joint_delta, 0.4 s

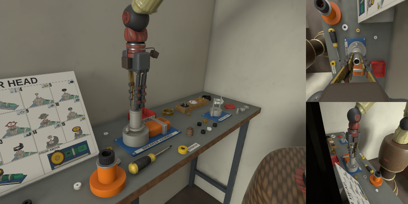R joints 11 13 31 88 0 47 -86, 596 -110 163, 0 0 -100, 96 -26 0, 22. Torso joints 262. Camera 212 401 411, 49 -80 -36, -85 -53 3

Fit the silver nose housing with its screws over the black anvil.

R500502501500500497499488
